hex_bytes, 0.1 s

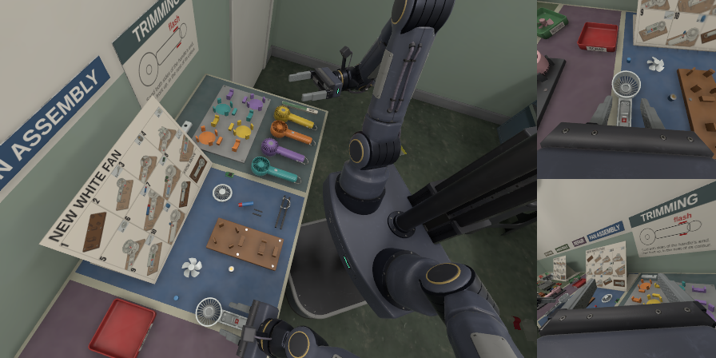R 160 523 627, -96 7 -27, -25 22 94, 110. L -9 705 -9, -68 70 22, 31 -1 95, 50. Base. Camera 773, 11 87 48, 99 -12 0

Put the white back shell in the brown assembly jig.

8008008008008008000007F18048128008008008C0800800800
